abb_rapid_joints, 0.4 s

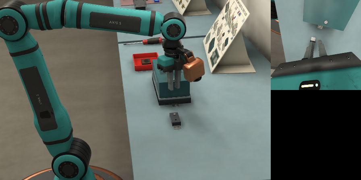R joints 28 -18 117 0 81 57, 424 -195 105, -1 1 -100, 100 9 0, 17. Base. Camera -268 -1447 782, 36 83 -43, 91 -42 -5
MoveAbsJ [28.3,-17.6,116.6,0.2,81.4,56.6], vmax, fine, tool0;
g_MoveTo 17.3;
Set_base [0.0,0.0,0.0];

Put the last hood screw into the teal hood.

MoveAbsJ [32.5,-17.3,118.3,-0.1,79.3,-0.7], vmax, fine, tool0;
